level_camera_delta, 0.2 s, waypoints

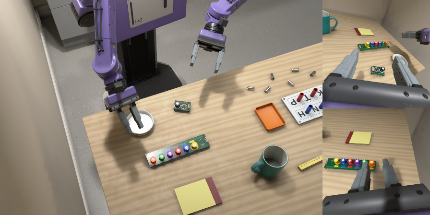R -102 959 547, 39 55 -74, -84 -10 -53, 30. L 134 939 781, -27 26 -93, -96 -17 23, 76. Camera 1096, -2 84 54, 100 2 0

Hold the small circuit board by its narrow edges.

R544522535521498514500 L472531489501499497500
